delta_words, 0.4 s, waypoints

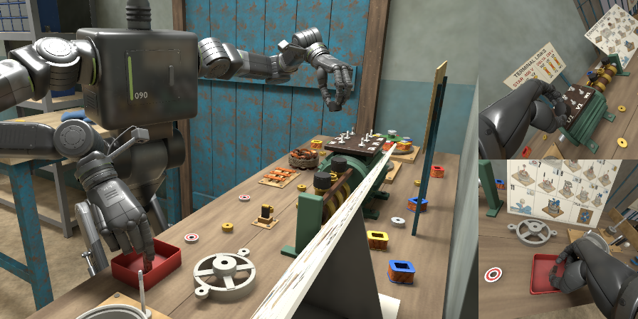R -167 364 580, 22 96 15, 55 0 -83, 15, tips 15 26 124, 15 69 125, 6 43 73, -10 40 64, -22 39 57. L 254 163 981, 11 94 -32, -46 34 82, 25, tips 15 -27 124, 24 -66 125, 7 -67 125, -10 -43 56, -22 -42 51. Camera 414, 0 32 95, 100 -1 0

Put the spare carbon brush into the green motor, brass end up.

R right 7 up 46 away 9 tipaway 0 close 1t500500500i500499500m500500501r500500502l501500503 L right 0 tipaway 0 close 15t502481494i498509497m500508497r500500500l500500500
